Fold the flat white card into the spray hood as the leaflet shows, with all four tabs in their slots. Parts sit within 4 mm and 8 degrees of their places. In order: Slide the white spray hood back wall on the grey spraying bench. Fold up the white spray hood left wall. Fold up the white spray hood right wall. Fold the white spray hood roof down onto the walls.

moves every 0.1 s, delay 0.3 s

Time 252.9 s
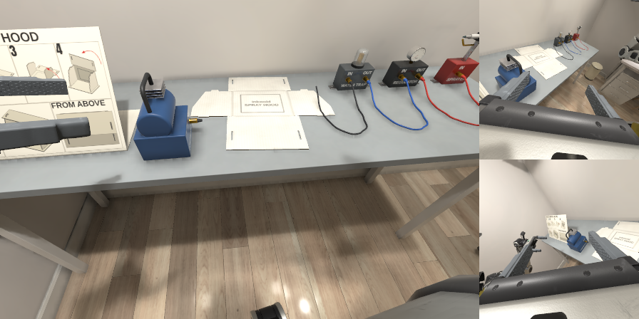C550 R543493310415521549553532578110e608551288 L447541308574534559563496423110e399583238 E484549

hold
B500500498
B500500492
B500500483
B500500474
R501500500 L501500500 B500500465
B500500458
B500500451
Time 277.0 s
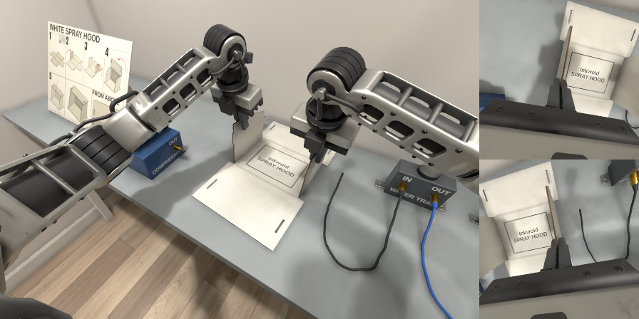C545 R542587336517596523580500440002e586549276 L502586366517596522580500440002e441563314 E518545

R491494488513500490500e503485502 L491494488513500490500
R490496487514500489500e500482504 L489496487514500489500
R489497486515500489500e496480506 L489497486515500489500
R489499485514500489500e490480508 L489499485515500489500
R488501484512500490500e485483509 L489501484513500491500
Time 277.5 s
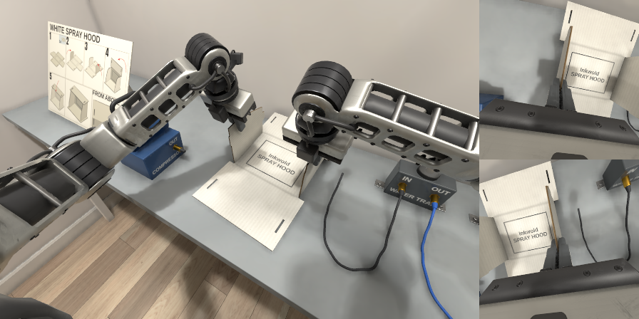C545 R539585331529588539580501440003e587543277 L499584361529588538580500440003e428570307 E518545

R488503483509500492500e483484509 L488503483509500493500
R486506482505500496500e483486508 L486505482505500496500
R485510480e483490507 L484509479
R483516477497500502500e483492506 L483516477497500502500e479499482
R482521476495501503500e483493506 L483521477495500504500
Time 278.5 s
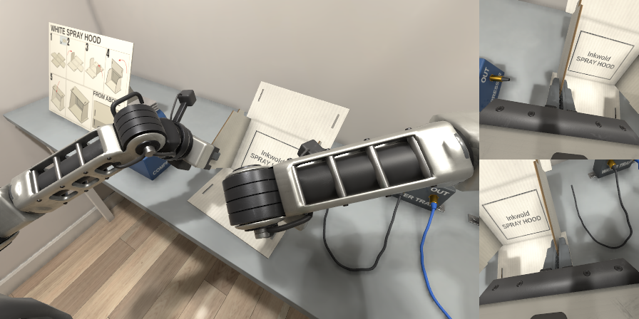C545 R523594311539575553580501440003e571530285 L484593341540575553580500440003e400575284 E518544

R494522493497500501500 L494525492497500502500
R497514496 L496516496
hold
hold
hold
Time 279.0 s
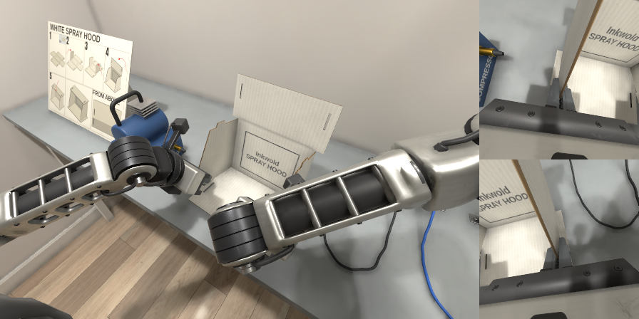C545 R519604306538578551580500440003e566537285 L479603335538577551580500440003e394574277 E518545

R499507500500500500500 L499508499499499500500
R498512498501500499500 L498512498500499500500
R498513498501500499500 L497513498500500500500
R498512499 L497511498500500499500
R499510499500500500500 L498509499
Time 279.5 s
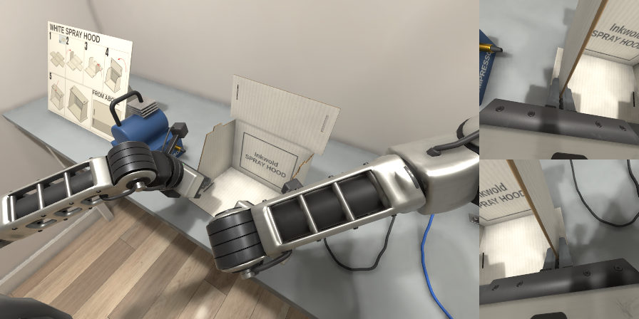C545 R519606305539576552580500440003e565538285 L479605335539576552580500440003e394574275 E518545

R499509499 L499508499500500500500
R499508500 L500507500
R500507501 L500507500
R500506501
R500506501
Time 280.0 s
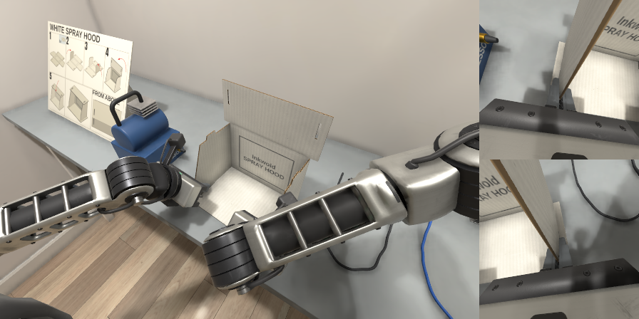C545 R518610304540575553580500440003e563541285 L478609334540575553580500439003e392574272 E518545

hold
hold
R500503501500500500490 L500504500499499501490
R500502501500500500527 L500503500
R500501501 L500502500
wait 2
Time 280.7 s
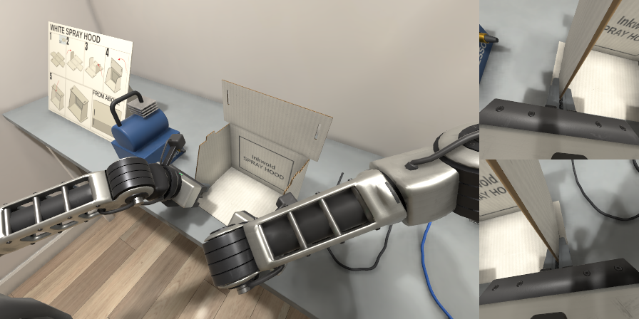C545 R518610304540575553580500440003e563541285 L478609334540575553580500440003e392574272 E518545

R500499500499500500500
R500491500498500501500e502490501
R500479500498500502500e507483501
R500465500497500503500e511477500
R500454501495501504500e512463499 Le501501500
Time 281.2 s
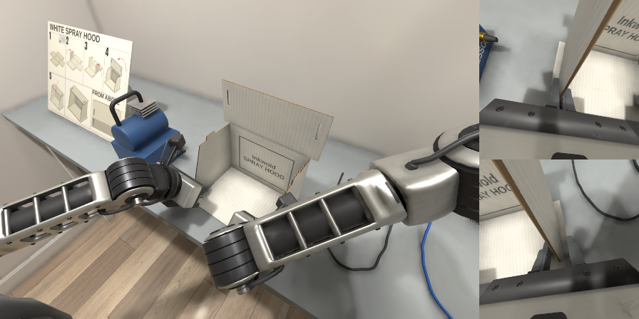C545 R518610304539575552580500440030e563539285 L478609334540575553580500440002e392574272 E518545

R500449501494500504500e512452497
R500448500494500504500e511450493
R500448501494500504500e513461491
R500448503494500504500e512463488
R500448510e507462487
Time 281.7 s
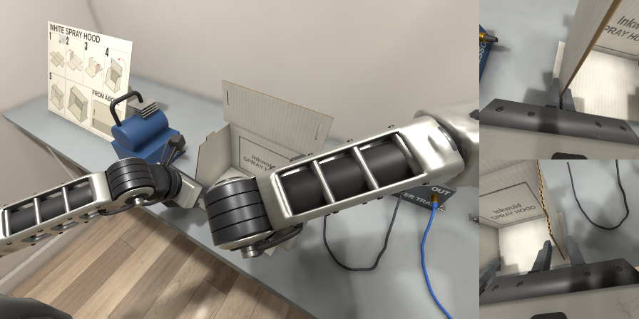C545 R519588304534582546580501440030e569520284 L478609334540575553580500440002e392575272 E518545

R499449517498500501500e502469489
R498452523e499478492
R499455528e495475490
R502461535501500499500e492475490
R505468542502500499500e491484494
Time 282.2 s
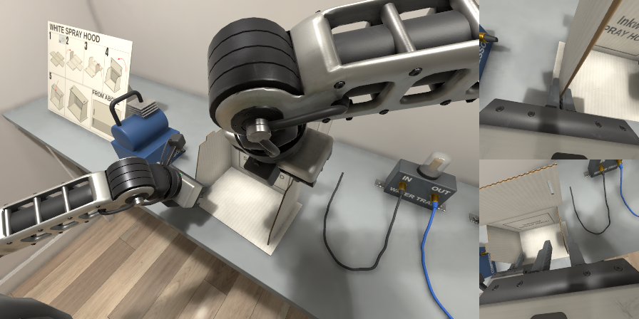C545 R518560309530586540580500440030e573502278 L478609334540575553580500440002e392575272 E518545

R509481548503500498500 L499502501499500500500
R512494550504500497500
R512512544504500497500
R509527533504500498500
R505532518
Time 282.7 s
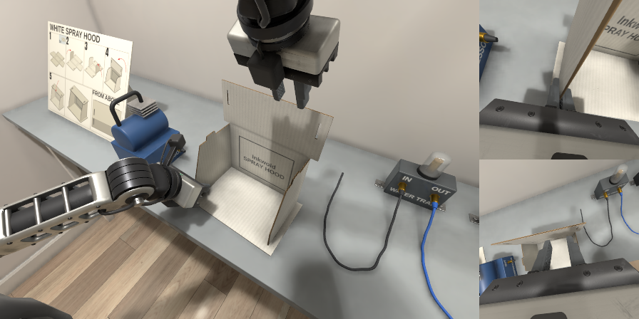C545 R521543331532585542580500440030e568496276 L478609334540575553580500440002e392574272 E518545

R501528506
R500517500
hold
R500501500
hold
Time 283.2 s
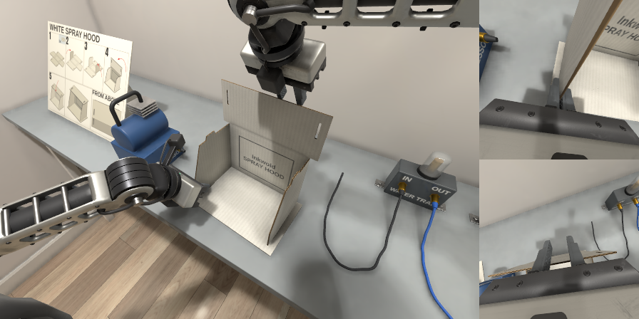C545 R524555342534582545580500440030e567503280 L478609334540575553580500440002e392574272 E518545

R498500499
R492498490498500502500
R485497480496500503500
R481501475495500504500
R479507473494500504500
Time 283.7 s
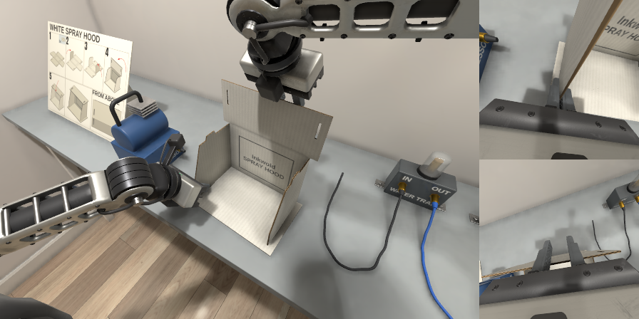C545 R523555340533583545580501440030e567503280 L478609334540575553580500440002e392574272 E518545

R480515474494500504500
R482521477494499504500
R486525481494499504500
R489526486494500504500 L500502501499499501500
R493524491495500503500
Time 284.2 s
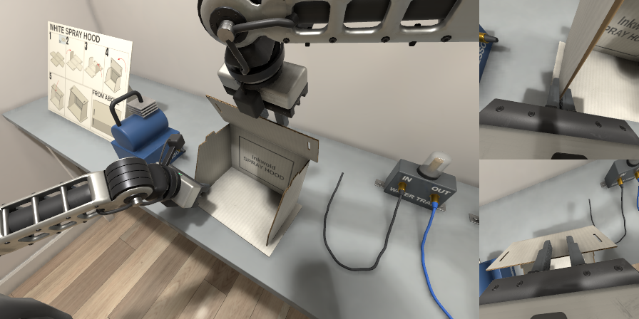C545 R513560327527589537580501440030e565504281 L478609334541574553579500439002e392574272 E518545

R496521495497500502500
R498517498498500502500
R499513499498500502500
R500509500
R501506501499500500500
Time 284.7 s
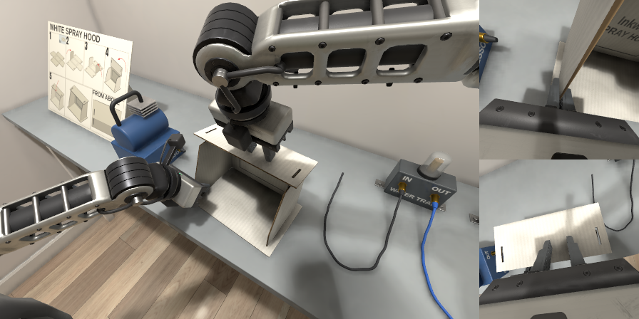C545 R509571322522593530580501440030e565511283 L478609334541575553579500439002e392574272 E518545

R501505501
R501505501
hold
hold
R501501501
